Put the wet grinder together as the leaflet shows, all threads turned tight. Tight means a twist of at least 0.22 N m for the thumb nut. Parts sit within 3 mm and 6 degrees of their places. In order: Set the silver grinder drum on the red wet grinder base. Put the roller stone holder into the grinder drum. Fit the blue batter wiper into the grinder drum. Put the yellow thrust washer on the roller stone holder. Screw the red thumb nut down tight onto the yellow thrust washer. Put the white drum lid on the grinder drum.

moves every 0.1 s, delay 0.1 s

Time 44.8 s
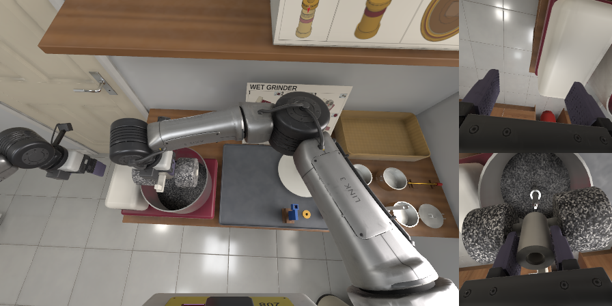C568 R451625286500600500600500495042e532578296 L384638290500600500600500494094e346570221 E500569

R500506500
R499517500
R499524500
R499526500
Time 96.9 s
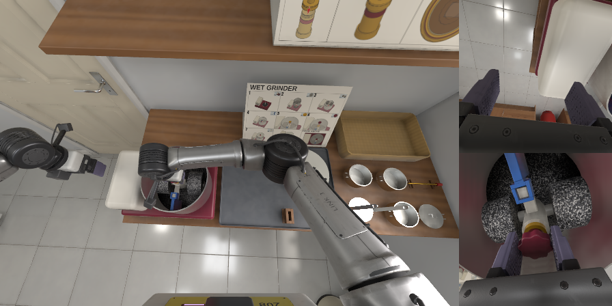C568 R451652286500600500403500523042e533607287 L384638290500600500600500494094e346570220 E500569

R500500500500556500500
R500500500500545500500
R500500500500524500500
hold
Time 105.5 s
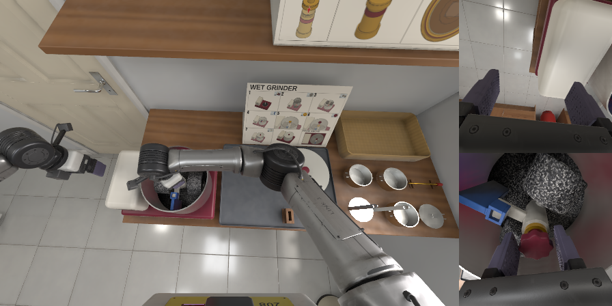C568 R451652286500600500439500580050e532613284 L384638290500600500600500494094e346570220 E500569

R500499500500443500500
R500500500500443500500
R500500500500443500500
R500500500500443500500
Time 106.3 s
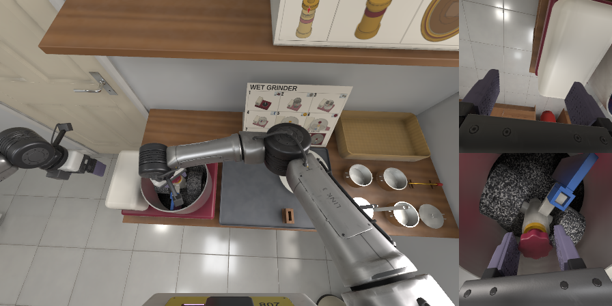C568 R451652286500600500428500431050e533599290 L384638290500600500600500494094e346570220 E500569

R500499500500443500500e499490503
R500499500500443500500
R500500500500443500500
R500500500500443500500
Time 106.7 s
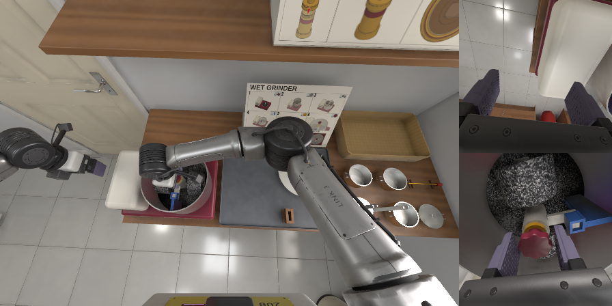C568 R451652286500600500490500400050e532594292 L384638290500600500600500494094e346570220 E500569

R500500500500444500500
R500500500500444500500
R500500500500443500500
R500500500500443500500
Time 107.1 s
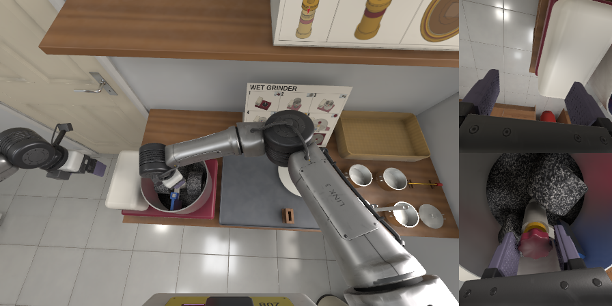C568 R451652286500600500572500431050e531590293 L384638290500600500600500494094e346570220 E500569

R500500500500443500500
R500500500500443500500
R500500500500443499500
R500500500500443499500
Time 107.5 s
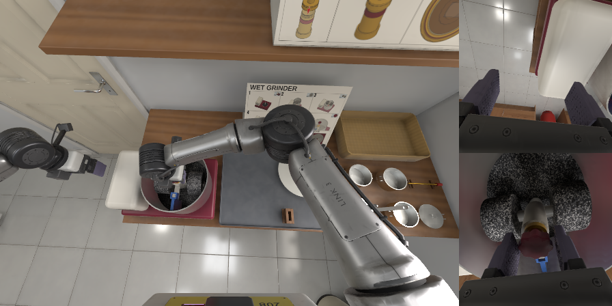C568 R451652286500600500600500504050e530586294 L384638290500600500600500494094e346570220 E500569

R499499500500444500500
R500500500500443500500
R500500500500447500500
R500500500500465500500
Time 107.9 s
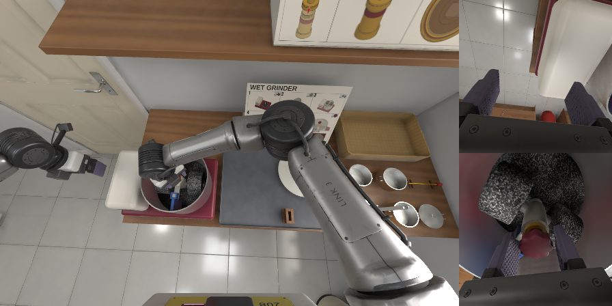C568 R451652286500600500567500575050e529583294 L384638290500600500600500494094e346570220 E500569

hold
hold
R500500500500500500494
hold
hold
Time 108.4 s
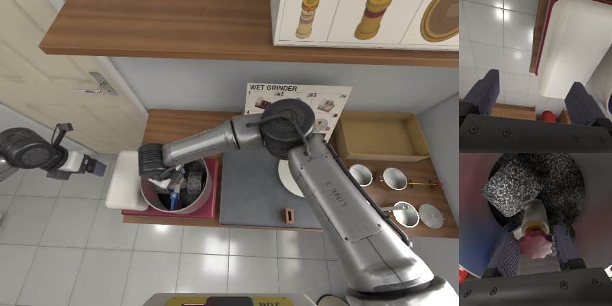C568 R451652286500600500549500587050e529582294 L384638290500600500600500494094e346570220 E500569

hold
R500500500500501500494
hold
R500500500499504500500
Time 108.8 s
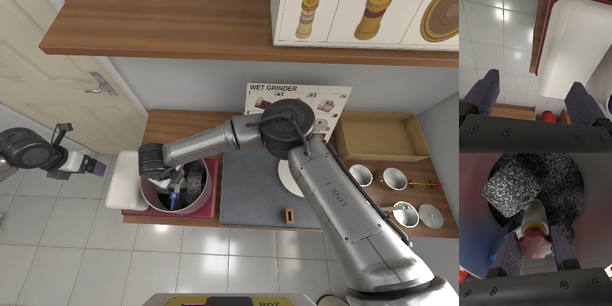C568 R451652286500600500550500587043e529582294 L384638290500600500600500494094e346570220 E500569

R500500500499522500500
R500500500500543500494
R500500500500554500500e503510499
R500500500500556500500
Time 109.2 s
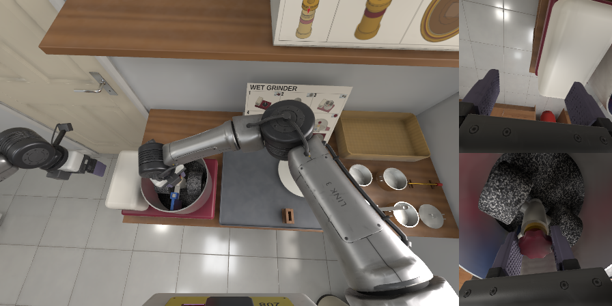C568 R451652286500600500579500561042e529583294 L384638290500600500600500494094e346570220 E500569

R500500499500557500500
R500500499500557500500
R500500499500557500500
R500500499500557500500
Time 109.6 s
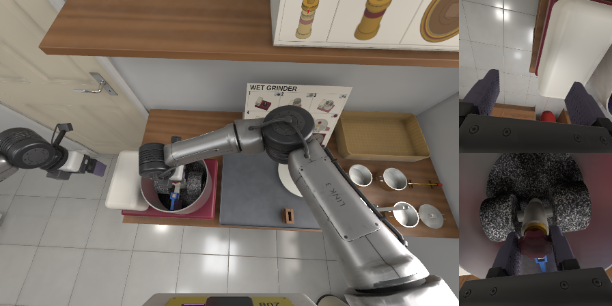C568 R451652286500600500599500485042e530587293 L384638290500600500600500494094e346570220 E500569

R500500500500557500500
R500500500500557500500
R500500500500557500500
R500500500500557500500
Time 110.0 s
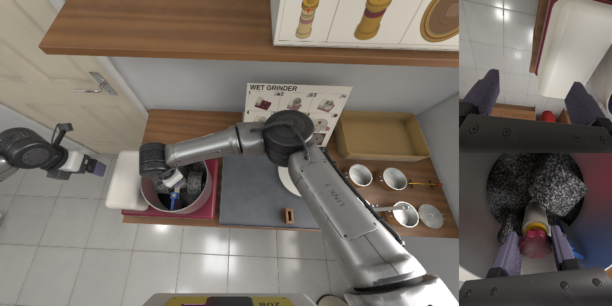C568 R451652286500600500558500419042e531590293 L384638290500600500600500494094e346570221 E500569

R500500500500557500500
R499500500500557500500
R499500500500557500500e502514496
R499500500500557500500
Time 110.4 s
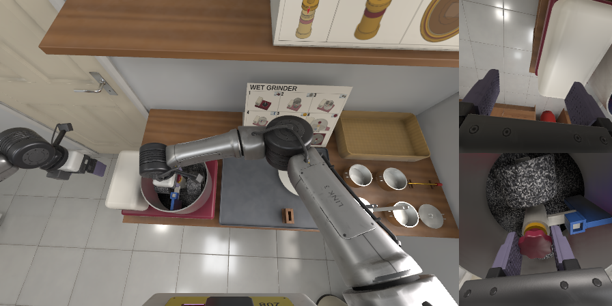C568 R451652286500600500492500400042e532594292 L384638290500600500600500494094e346570220 E500569

R500500500500557500500
R500500500500557500500
R500500500500557500500
R500500500500557500500
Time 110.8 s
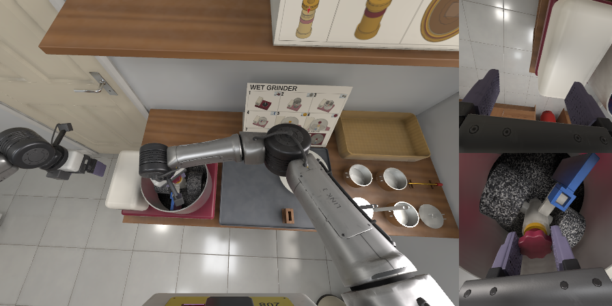C568 R451652286500600500416500445042e533599290 L384638290500600500600500494094e346570220 E500569

R500500500500557500500
R500500500500557500500
R500500500500557500500
R500500500500558500500
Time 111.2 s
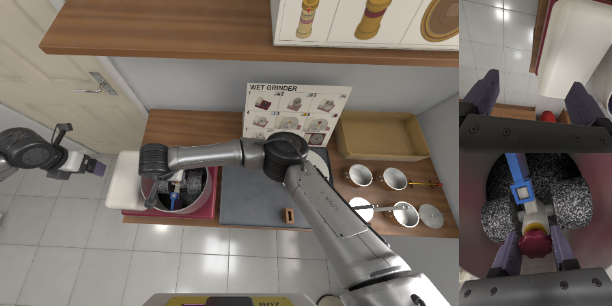C568 R451652286500600500402500522042e533605288 L384638290500600500600500494094e346570220 E500569

R500500500500558500500e498520489
R500500500500555500500
R500500500500536500500
R500500500500516500500
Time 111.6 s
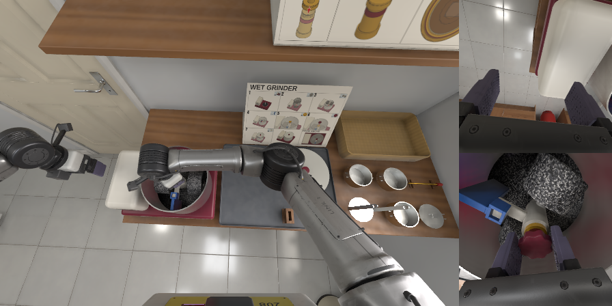C568 R451652286500600500437500578043e533612284 L384638290500600500600500494094e346570220 E500569

R501500500500506500500
hold
hold
R501500500500503500511
hold
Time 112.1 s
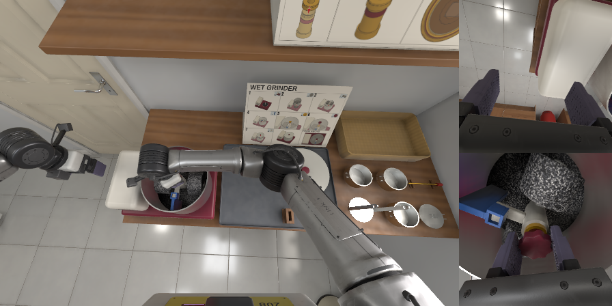C568 R451652286500600500447500585042e532613283 L384638290500600500600500494094e346570220 E500569

hold
hold
hold
hold
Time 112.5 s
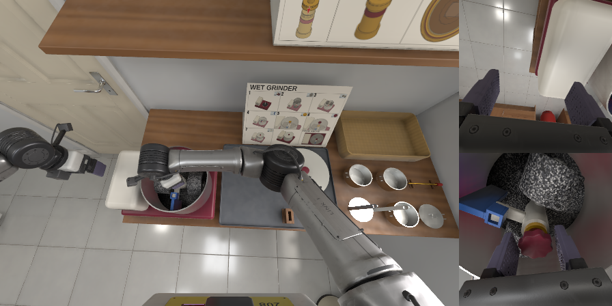C568 R451652286500600500448500586053e532613283 L384638290500600500600500494094e346570220 E500569

R499499500
R500494500
R502488500
R510482502
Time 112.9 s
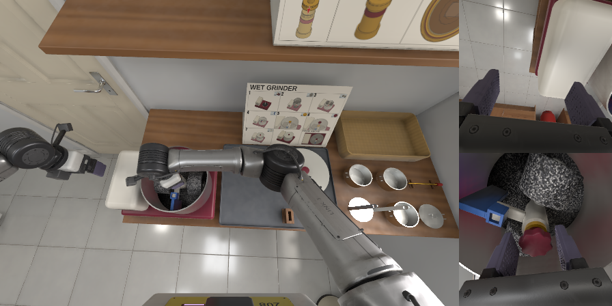C568 R451651286500600500449500586053e532613283 L384638290500600500600500494094e346570220 E500569

R521481504500500500503
R537486506
R549494506
R555498508
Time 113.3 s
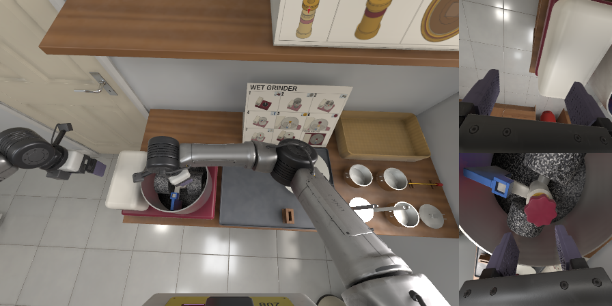C568 R462644288500600501449499586054e540611286 L384638290500600500600500494094e346570220 E500569

R556499508
R556500508
R556502508
R557507508
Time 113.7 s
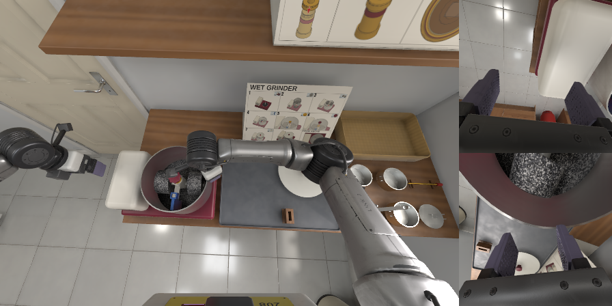C568 R485644291500600501449499586056e563612287 L384638290500600500600500494094e346570220 E500569

R556512508499499499500
R554518507
R552522508
R551525507
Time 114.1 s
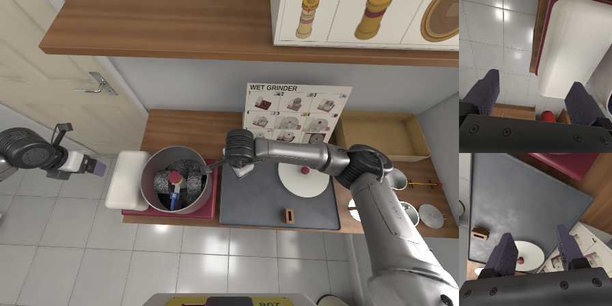C568 R508649294500600500448500585056e585612282 L384638290500600500600500494094e346570220 E500569

R550526507
R550526507
R550526507500499500500
R551526507
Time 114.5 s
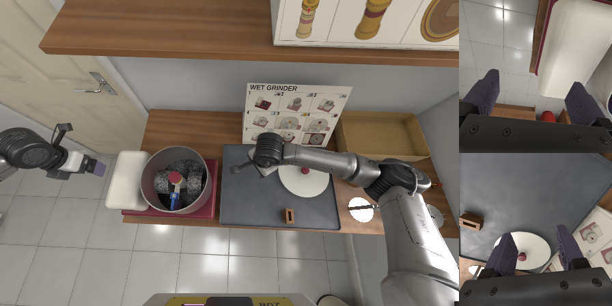C568 R528660296500600500448500585056e604613272 L384638290500600500600500494094e346570220 E500569

R551527507e534492475
R550526507e531491476
R550526508e527491477
R550526508
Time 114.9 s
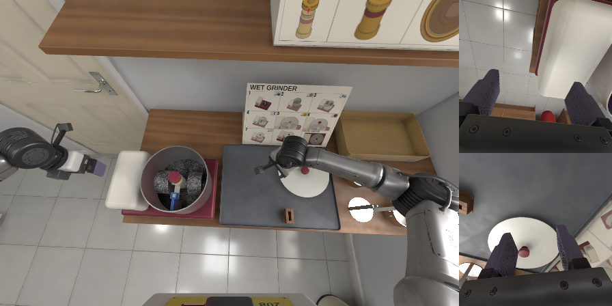C568 R546670299500600500447500585056e618610261 L384638290500600500600500494094e346570220 E500569

R550526507
R550526507
R549526507501499500500
R546524507
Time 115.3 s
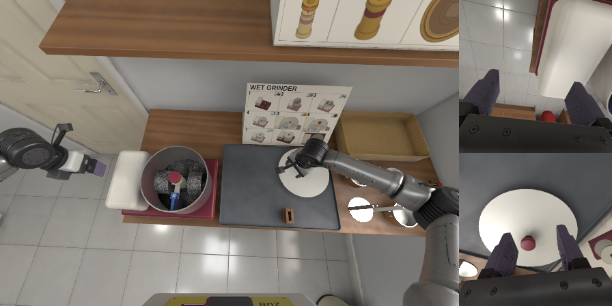C568 R570682302500600500447500585056e627608252 L384638290500600500600500494094e346570220 E500569

R541521506
R530515504
R519510503
R509505501
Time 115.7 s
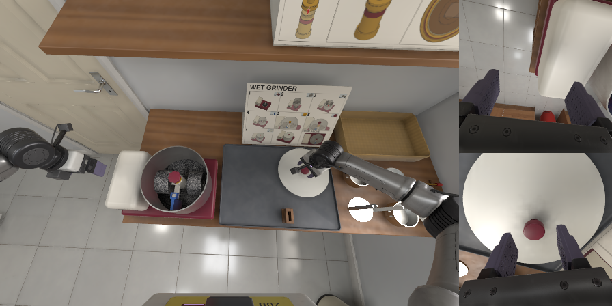C568 R585690304500600500446500584056e630607247 L384638290500600500600500494094e346570220 E500569

hold
hold
hold
R499504500
R500510500
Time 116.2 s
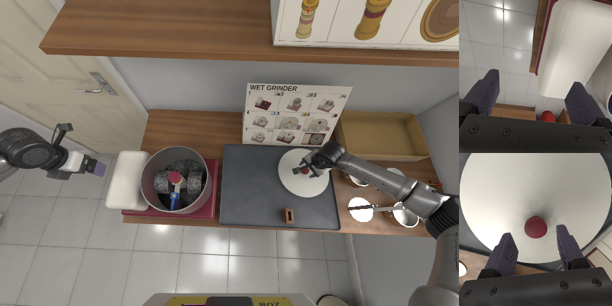C568 R586691304500600500447500585056e631607246 L384638290500600500600500494094e346570220 E500569

R500517500
R500521500e493508505
R499520500
R500514500
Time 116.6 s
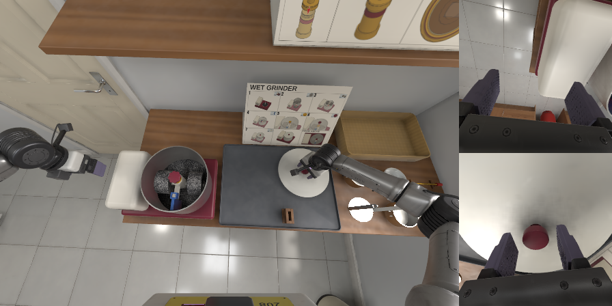C568 R586698304500600500447500585056e629609247 L384638290500600500600500494094e346570221 E500569

R500507500
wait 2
R500500500500500500460
R500500500500500500460
R500500500500500500460
hold
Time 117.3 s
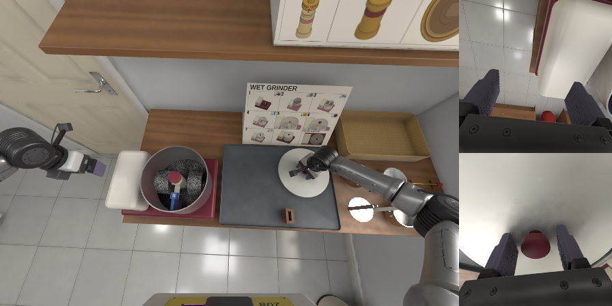C568 R586700304500600500447500585056e627611248 L384638290500600500600500494094e346570220 E500569

hold
R500500500500500500460
R500500500500500500462
hold
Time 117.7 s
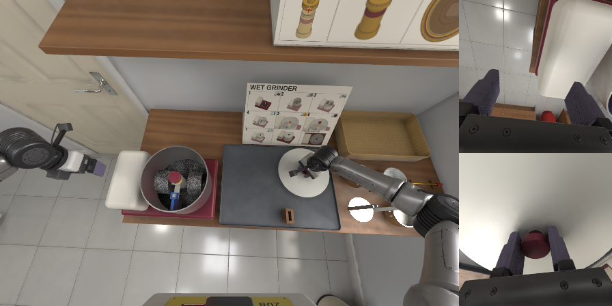C568 R586700304500600500447500585035e627611248 L384638290500600500600500494094e346570220 E500569

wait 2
R500493500
R497486499
R488474499500499500500
R477467498500498500500
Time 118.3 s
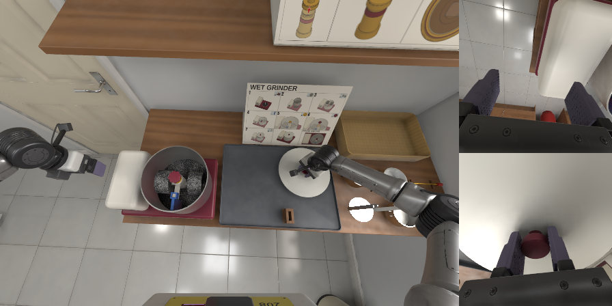C568 R586698304500600500447500585035e628610248 L384638290500600500600500494094e346570220 E500569

R465463496500497501500
R458464494500497501500
R454464494501497501500
R454464495501497501500e489497518
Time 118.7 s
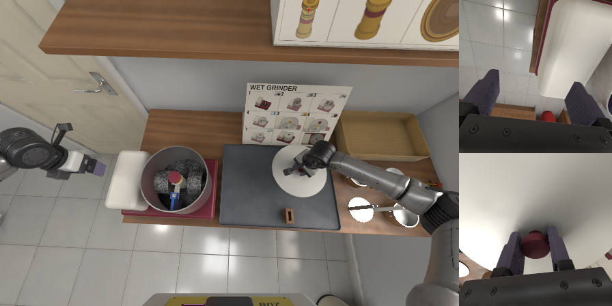C568 R573684302499600501444499583035e628607250 L384638290500600500600500494094e346570220 E500569

R454464494500496501500
R455464494500496500500
R454465494501497500500
R454465494501497501500
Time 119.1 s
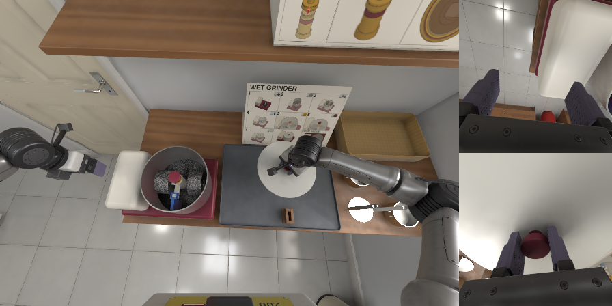C568 R554669300499600502440498580035e623607258 L384638290500600500600500494094e346570220 E500569

R454464494500497501500
R454464494500496501500e471498529
R454464494501496501500e468496530
R455465494501496501500e466495529
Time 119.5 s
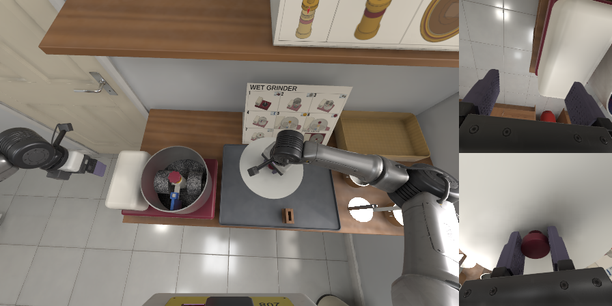C568 R535654298498600503436497577035e613607268 L384638290500600500600500494094e346570221 E500569

R459468495
R464473495500498501500
R468483496500498500500
R469492495500497500500
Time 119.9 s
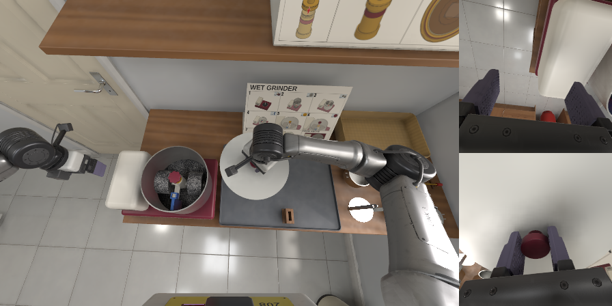C568 R520643296497600504434495575035e600605279 L384638290500600500600500494094e346570220 E500569

R461498495501497501500
R451500493501497501500
R444500492501497501500
R442500492501497501500
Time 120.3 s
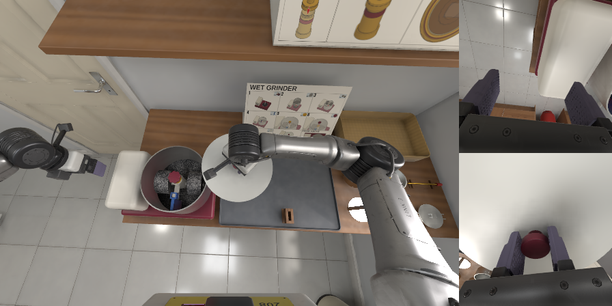C568 R505639294496600504431494572035e584607285 L384638290500600500600500494094e346570221 E500569

R443500493501497501500
R442500492500497501500
R442499492501496501500
R443500492501496501500
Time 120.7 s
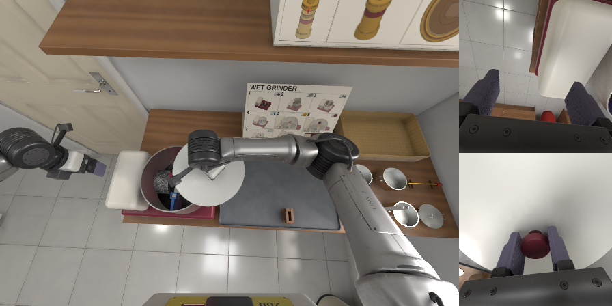C568 R482640291496600505428493569035e561609289 L384638290500600500600500494094e346570221 E500569

R446500493501497501500
R452500494500498501500
R465500495501498501500
R478500497
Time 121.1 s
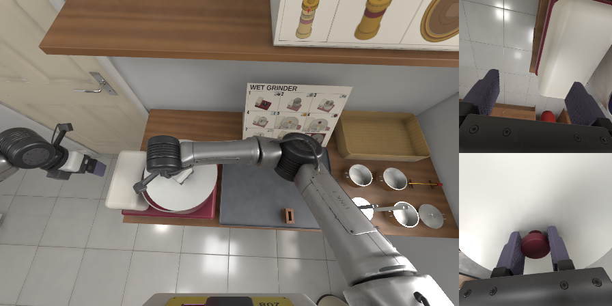C568 R456640287495600505424492565035e540607288 L384638290500600500600500494094e346570221 E500569

R491500499
hold
hold
hold
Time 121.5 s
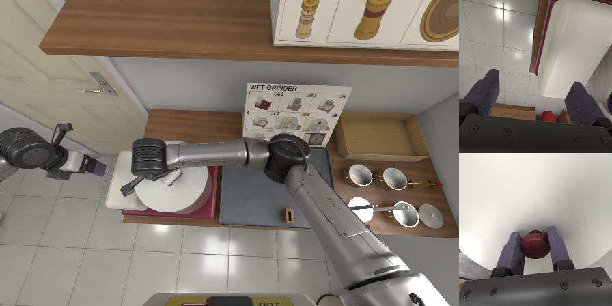C568 R451640287494600506424491564035e534607287 L384638290500600500600500494094e346570220 E500569

hold
R500503500
R500507500
R500509500
R500507500
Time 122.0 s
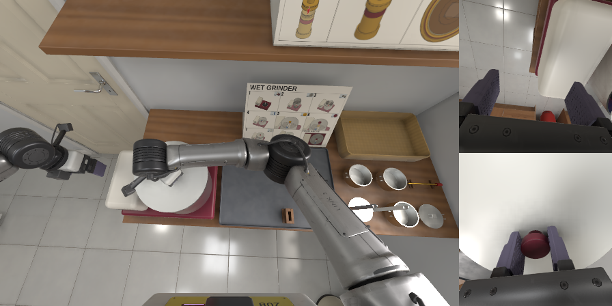C568 R451641287494600506424491564035e534607287 L384638290500600500600500494094e346570220 E500569

R502504498
R504502497
R504503497498500499500
R501505499497500497500
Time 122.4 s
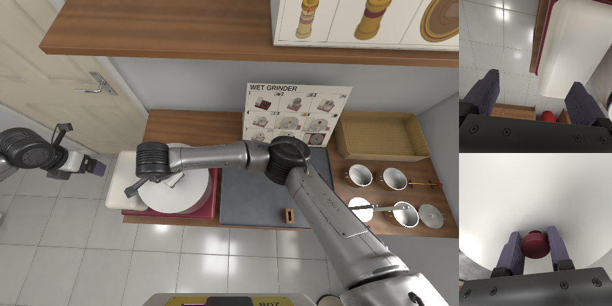C568 R451644286494600506424492564035e535609287 L384638290500600500600500494094e346570220 E500569

R501507499497500496500
R501507499498500497500
R500507499498500498500
R500508500499500498500
